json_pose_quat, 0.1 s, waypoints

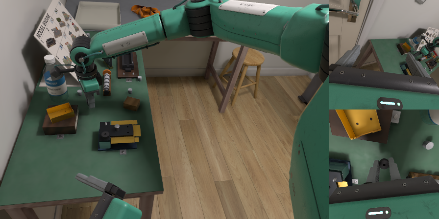R 668 -430 772, 1 0 -100, 66 -75 0, 22. L 470 28 985, 86 -31 -40, -17 -92 35, 110. Base. Camera 318 155 1379, 10 -72 -69, -97 -23 10
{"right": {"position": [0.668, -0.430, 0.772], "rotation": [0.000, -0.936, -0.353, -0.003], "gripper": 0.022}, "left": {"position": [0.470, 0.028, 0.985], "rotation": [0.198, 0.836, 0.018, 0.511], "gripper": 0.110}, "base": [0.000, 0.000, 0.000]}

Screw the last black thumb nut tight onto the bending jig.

{"right": {"position": [0.638, -0.437, 0.795], "rotation": [0.001, -0.870, -0.492, -0.003], "gripper": 0.000}, "left": {"position": [0.470, 0.027, 0.985], "rotation": [0.198, 0.836, 0.019, 0.512]}}
